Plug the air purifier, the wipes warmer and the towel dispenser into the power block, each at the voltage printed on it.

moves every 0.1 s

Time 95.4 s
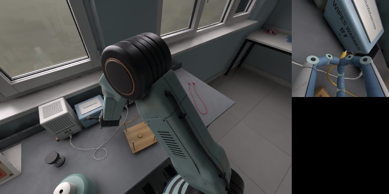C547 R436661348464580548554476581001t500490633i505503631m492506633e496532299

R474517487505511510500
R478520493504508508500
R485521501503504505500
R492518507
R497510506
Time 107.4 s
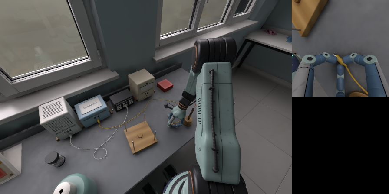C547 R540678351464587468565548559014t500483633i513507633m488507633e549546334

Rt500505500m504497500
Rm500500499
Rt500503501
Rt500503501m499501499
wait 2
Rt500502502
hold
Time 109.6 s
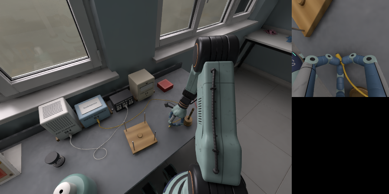C547 R540675351464588468565548559007t500490630i511506632m490506631e548543332

R500488500
R500488500m504497497
R500487500t500502498i495498497
R500488500
R500493500t500503498i496498497
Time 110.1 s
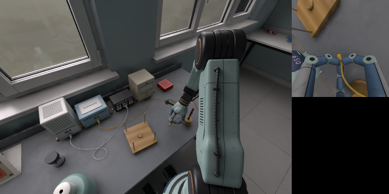C547 R540668351464588468565548559007t500489630i511506631m490505631e548539329

hold
R500500500m504497497
hold
hold
R502494497t500508494i490495492m510493492
R503488494500501500500t500511491i485492488m514491488
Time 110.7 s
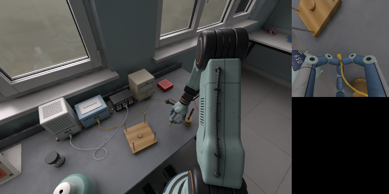C547 R541666350464587467565548559007t500489630i511506631m490505631e548538327

R496485497500503500500t500513490i484491487m516490487
R486486504499506500500
R480494511498509501500t500513492i482490485m518490484
R478502515498511503500t500514491i481489483m519489483
R481511514499511503500t500514490i480489482m520489482
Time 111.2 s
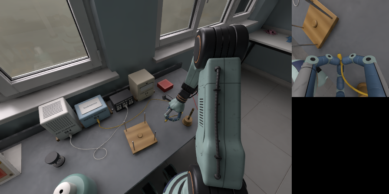C547 R532663354458586471572551547006t500490631i511506632m490506632e545535326

R487517510499509503500t500515489i479488481m521488481
R493519505i479487480m521487479
R498518503500502501500t500516488i478487480m522487479
R502514502t500517487i477487478m523487478
R504509502t500517486i477486477m523486477
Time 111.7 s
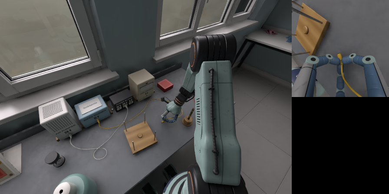C547 R529672357454585473574553542006t500490632i511506633m490506633e546543332

R505507502t500518485i476486475m524486475
R504508502
R503509502t500519484i475485474m525485473
R503509502
R502509501i473485471m526484470
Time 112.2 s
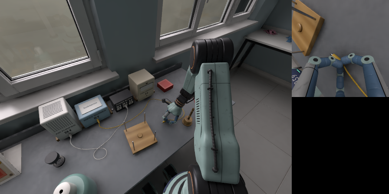C547 R532677358454585473574553542000t500499624i509503632m491504633e547546335

R501508500t500511493i475487473m526486471
R500505500t500504498i481491481m519490480
Rt500490508i495500495m505501494
Rt500480512i506510502m493508501
Rt500479512i508512503m491510502
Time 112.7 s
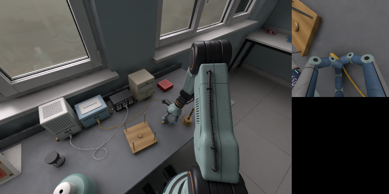C547 R532678358454585474574553542003t500494627i511502630m489502631e548548336

Rt500482509i507510503m491509502
Rt500492504i503505502m497506502
Ri501502501
Ri501502501m501502501
R500500500
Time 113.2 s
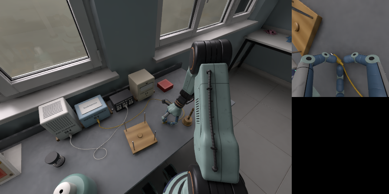C547 R532678358454585474574553542020t500481633i516508632m484508632e548548336

R500499500t500501500m501502501
R500495500
R501490500m500502500
R503485502i500499500m500500499
R504482503
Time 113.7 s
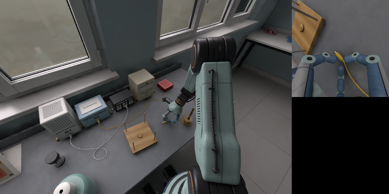C547 R533673359454585474574553542020t500482633i516509633m485510633e548545333

R503488502m500499500
Ri499500500
hold
hold
hold
R498504497500503500500
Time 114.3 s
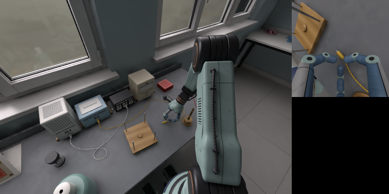C547 R533671359454585474574553541020t500482633i515509633m485510633e548543332

R495509495500507500500
R495511495500508500500
R495510495500508500500
R497510497
R499510499
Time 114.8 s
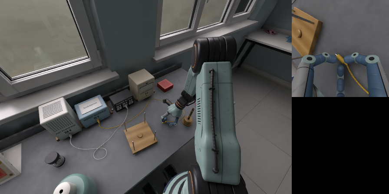C547 R531677357451585479578553533020t500482633i515509633m485510633e548545333

R500508500
R501505500
hold
R500502500
R499502500500501500500
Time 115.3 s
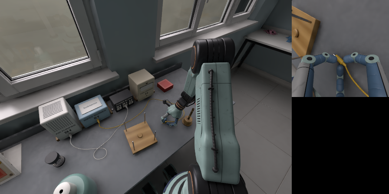C547 R531678357451585480578553532018t500482633i515508632m485508632e548546335

Rm499502501
R500502500500500500500i500502501
hold
Ri501503501
R500501500m499503501
Rt500505500i496500501m504500501
Ri496499501m504499501
Rt500505499m504498500
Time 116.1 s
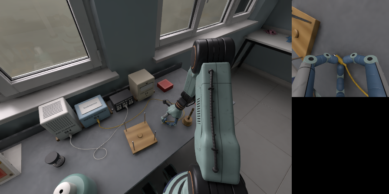C547 R531678357451585480578553532013t500486633i513507633m487507633e548546334

R500501500t500499500i495497500m505497500
Rt500499500i499499499m501499499
Rt500501499i496498497m503498497
Rt500504498i495498496m505499496
hold
Rt500502500
Rt500500501m505498497
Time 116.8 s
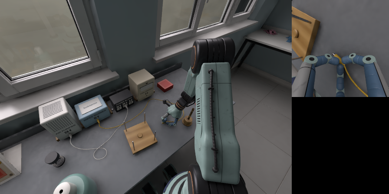C547 R531678357451585480578553532008t500488630i511506633m489506632e548546334

hold
Rt500501500
Rt500502500i495498497m505497497
R500498500t500503499i494497496
R500496500m506497496
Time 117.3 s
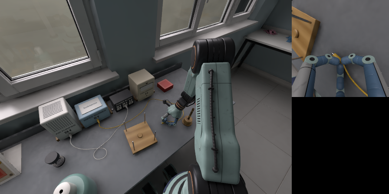C547 R531678357451585480578553532005t500489630i510505632m490505632e548546334

R500494500t500503500i493497496
R500492500t500502500m507497496
R500490500
R500489500t500501500i493497495
R500488500m507498495
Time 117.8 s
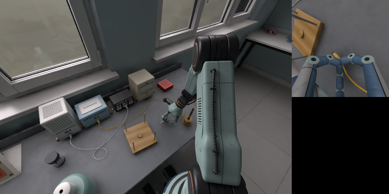C547 R531673357451585480578553532002t500492629i509504632m491503632e548542332

R500487500
R500487500t500501500
R500488500
R500493500
Ri492497495
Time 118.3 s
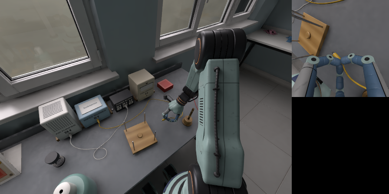C547 R531667357451585480578553532002t500493629i509504632m491503632e547538328

Rt500501500m508498495
hold
hold
hold
hold
R500491500
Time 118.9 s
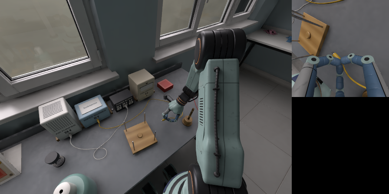C547 R531667357451585480578553532002t500493629i509503632m491503632e547538328

R499481500
R497472501500502500500
R494469503499504500500m508497495
R487472507498510501500
R480479510497515502500
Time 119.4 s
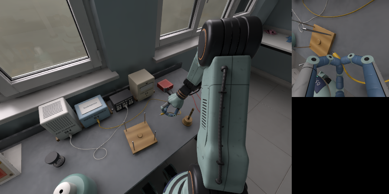C547 R526652359448584484581554522002t500493629i509503632m491503632e545530320

R476484512496517502500
R476488513496518502500
R475490513496518502500
R474491513496518503500
R473492512496518503500
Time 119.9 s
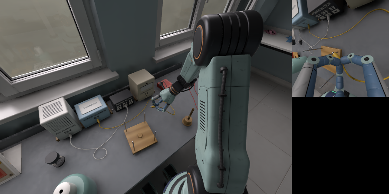C547 R512646366442581495581558490002t500492629i509503632m491503632e540527316

R473493512496518503500
R472494512496517503500
R472496511496517503500
R470498509496517503500
R468500506496517503500
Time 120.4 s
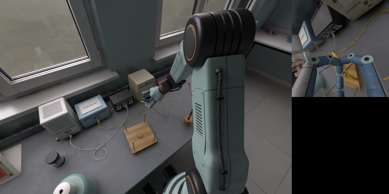C547 R496644372438578508570559460002t500492629i509503632m491503632e534525313

R465504503496517503500
R463508499495517503500
R462513495495517503500
R461517492495518502500
R462521489495518501500
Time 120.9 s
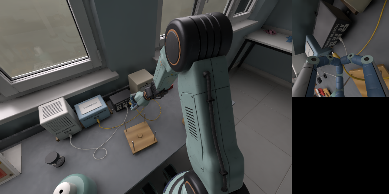C547 R474650371440577521549557434002t500492629i509503632m491503632e524527313

R464523488495517501500
R467524489495516502500
R473526490495514503500
R482527494496511504500
R490527499497508505500
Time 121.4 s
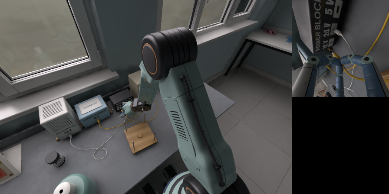C547 R460664366442576529528552419002t500492629i509503632m491503632e512535317

R493523504
R494518508500502501500
R497510506
R499503502
hold
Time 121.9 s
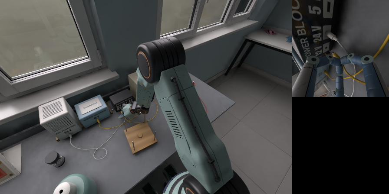C547 R458671368442575530524552418002t500492629i509503632m491503632e509542322

hold
hold
R499499504502499501500
R498498508503499502500
R498498509503500502500
R497498509503500502500
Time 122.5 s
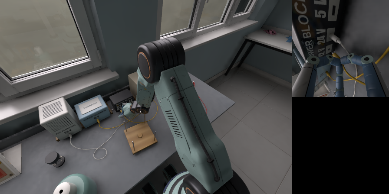C547 R457670371440573532524555420002t500493629i509503632m491503632e509543323

R496499507
R496501504501500501500
R497502502
R497502501
R497501500
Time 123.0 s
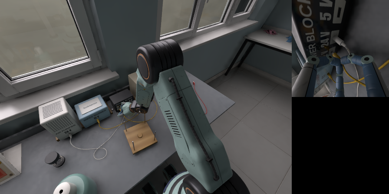C547 R456671373439571533523557421002t500493629i509503632m491503632e508544324

R497501500
R498501501
R499501502
R499500503
R498499503
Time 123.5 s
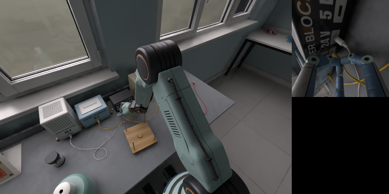C547 R455671373439571533523557421002t500493629i509503632m491503632e508545324

R498500503
R497500503
R498500503
hold
hold
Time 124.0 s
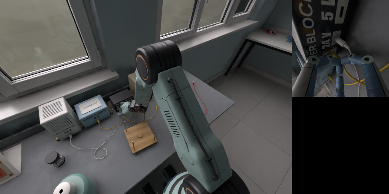C547 R454671374439572533523557421001t500493629i509504632m491504632e507545324

hold
R497500503t500504499i489495492m511495492
R496500505t500505498i487494491m513494491
R496500505i487493490m513494490
R496500506
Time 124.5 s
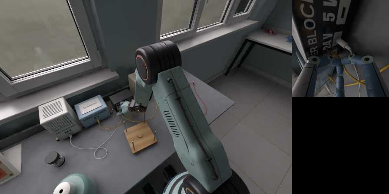C547 R453671375439572533523557421001t500494629i509505633m491504633e507545324

R495500506t500504498i486493490
R495500506
R494500507
R494500508
R494500508
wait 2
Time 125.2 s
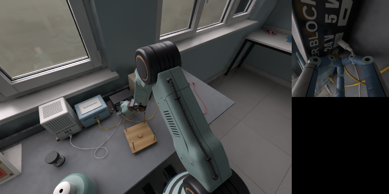C547 R453671376439572533523557421001t500496629i509506633m491506632e507546325

R495500505
R497500503
R498500501
R499500499
R499500499
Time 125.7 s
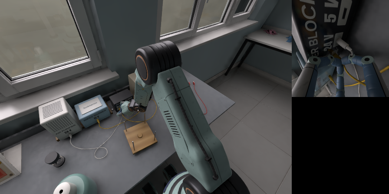C547 R453671375439571534523557421001t500495629i509505633m491505633e507545324

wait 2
Rt500503498i488493491m512494491
Rt500497500i495498495m505498495
Rt500490503i504503499m497503499
Rt500488504i507505500m493505500
Rt500488504i507505500m492506501
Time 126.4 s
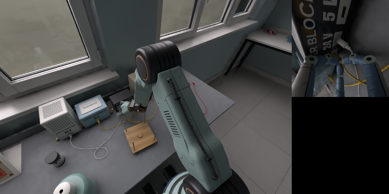C547 R453671375439571534523557421012t500487632i513507632m487507632e507545324

Rt500490503i507504501m494504501
Rt500492502i503502500m498501500
Rt500492502i501500500
Rt500492503i499499500
R499499502t500491503
R499498502t500491504
R500498501
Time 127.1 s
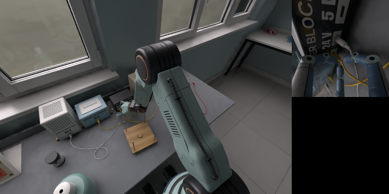C547 R454671374439571534523557421020t500483631i516509632m484509632e507545324

R500498501t500491505
R500498500
hold
R499498501
Rt500495502
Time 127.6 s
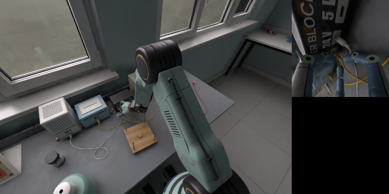C547 R454671374439571534523557421022t500480633i516509632m484509632e508544324

Rt500496502
hold
R502496500t500497502
R507490497
R512484494500500499500t500499501
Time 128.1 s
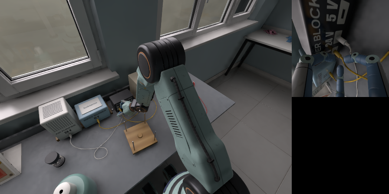C547 R456667373439571534523557421023t500477635i516509632m484509632e509542322

R514478493501499496500t500503498
R517474497502497492500t500504498
R522472505505494489500t500504498
R531476513507491489500
R540484517508489490500
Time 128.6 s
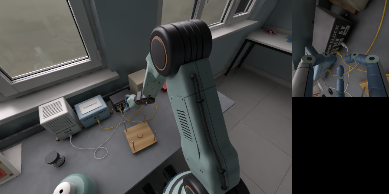C547 R470654376447577535540559430020t500482633i516509632m484509632e517530314

R546491519508487492500
R549495518507487493500
R549498517506488493500
R549500518507488493500
R549501518507489493500
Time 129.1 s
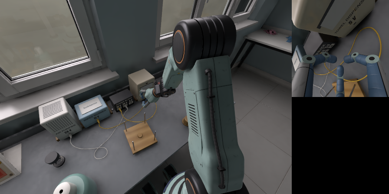C547 R497653385449580533562560451020t500482633i516509632m484509632e529529317

R549501518507490493500
R547501519507490492500
R547502521507490491500
R545502524507490490500
R545503526508490489500
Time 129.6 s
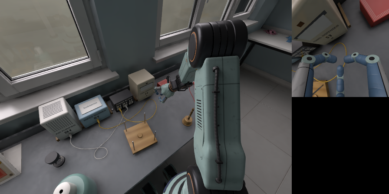C547 R523654397456583535580554473020t500482633i516509632m484509632e540532322

R543503528509490489500
R543502530509490489500
R542502530509490488500
R541503530509490487500
R540503531508490487500
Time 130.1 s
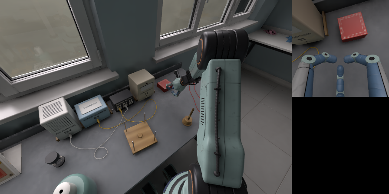C547 R547655414467585542593537498020t500482633i516509632m484509632e549539329

R539504531508491487500
R540504531508491486500
R538503530508491486500
R538503530508491486500
R537504530507491486500
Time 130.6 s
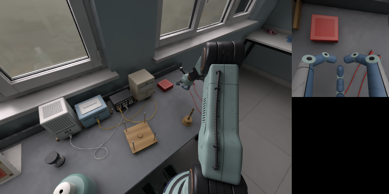C547 R569657431481585549598511519020t500482633i516509632m484509632e557548335

R537505530507491485500
R536505530507491484500
R535506529507492485500
R534507528507492485500
R531510526506493486500
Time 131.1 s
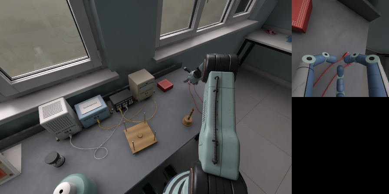C547 R589661447496582557592481535020t500482633i516509632m484509632e564562341

R527514522505494487500
R518518515503496491500
R507520507
R501517502501500499500
hold
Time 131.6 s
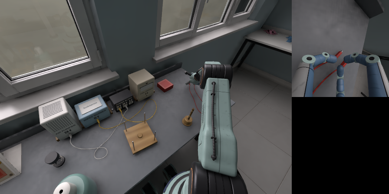C547 R595670452501580560588470538020t500482633i516509632m484509632e568574345

hold
hold
hold
hold
R498504502500498500500
R496509504500496500500
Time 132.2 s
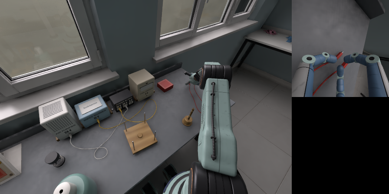C547 R595670453501580560587470539020t500482633i516509632m484509632e568575345

R496511504500496500500
R496510504500496500500
R497509503
R499510501
R500508500
